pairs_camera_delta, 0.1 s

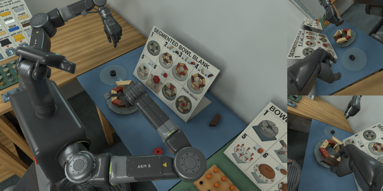R -74 32 1010, -9 61 78, -13 -79 60, 10, tips 15 30 124, 16 65 125, 6 45 63, -10 43 56, -22 42 51. L -169 -286 1194, 0 61 79, -59 -64 49, 22, tips 15 -21 124, 15 -73 125, 7 -44 74, -10 -40 66, -21 -39 59. Base. Camera 931, -1 -61 -79

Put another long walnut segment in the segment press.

R: position x=-13 y=-6 z=+22 rotation rx=-0.1 ry=+0.4 rz=+0.6 grip=-10 thumb thumb_x=+1 thumb_y=+15 thumb_z=-4 index index_x=+1 index_y=-13 index_z=-4 middle middle_x=+0 middle_y=+0 middle_z=+0 ring ring_x=+0 ring_y=+0 ring_z=+0 little little_x=+0 little_y=+0 little_z=+0 | L: position x=+0 y=+0 z=+0 grip=-1 thumb thumb_x=+0 thumb_y=-1 thumb_z=+0 index index_x=+0 index_y=+1 index_z=+0 middle middle_x=-1 middle_y=+0 middle_z=+0 ring ring_x=+0 ring_y=+0 ring_z=+0 little little_x=+0 little_y=+0 little_z=-1 | base forward=+0 left=+0 turn_left=+0.0
